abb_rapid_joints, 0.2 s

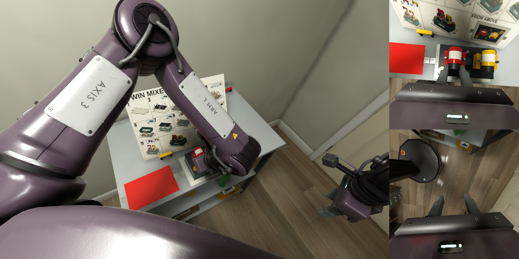R joints 115 77 -121 131 -82 0 79, 343 -303 191, 0 0 -100, 90 -44 0, 50. L joints 107 -5 -130 110 -71 -10 65, 410 74 113, 35 32 -88, 69 -73 0, 27. Torso joints 840. Base. Head 17 53. Camera 126 19 692, 57 18 -80, 30 -95 0
T_ROB_R: MoveAbsJ [115.1,76.8,-120.6,131.0,-81.7,0.2,78.9], vmax, fine, tool0;
T_ROB_R: g_MoveTo 50.1;
T_ROB_L: MoveAbsJ [106.8,-5.2,-130.4,109.5,-70.9,-9.9,64.7], vmax, fine, tool0;
T_ROB_L: g_MoveTo 26.5;
Set_torso [839.9];
Set_base [0.0,0.0,0.0];
Set_head [17.4,53.2];

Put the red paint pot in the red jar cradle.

T_ROB_R: MoveAbsJ [115.1,76.7,-120.6,131.0,-81.7,0.2,79.0], vmax, fine, tool0;
T_ROB_L: MoveAbsJ [106.7,-5.1,-130.5,109.4,-70.6,-9.7,64.4], vmax, fine, tool0;
T_ROB_L: g_MoveTo 36.5;
Set_base [-0.1,0.1,0.0];
